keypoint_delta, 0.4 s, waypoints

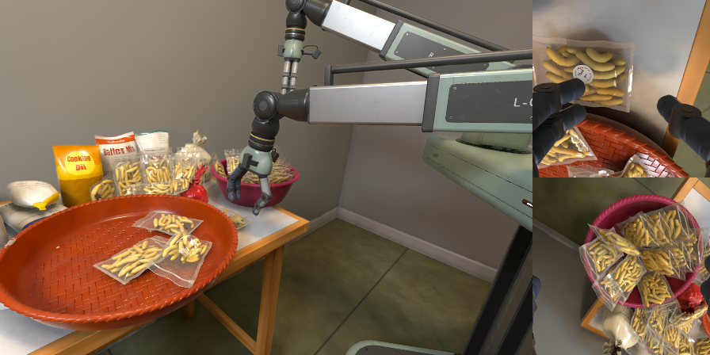R 74 29 915, 0 100 0, -11 0 -99, 126, tips 0 -75 146, 12 74 147, -12 74 147. L -26 293 642, -16 98 5, 75 16 -64, 58, tips 0 38 146, 12 -36 147, -12 -37 147. Camera 374, 3 33 94, 100 -9 0

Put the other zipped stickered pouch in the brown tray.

R500500500 L483549505504500497498499503t500500500i500500500m500500500
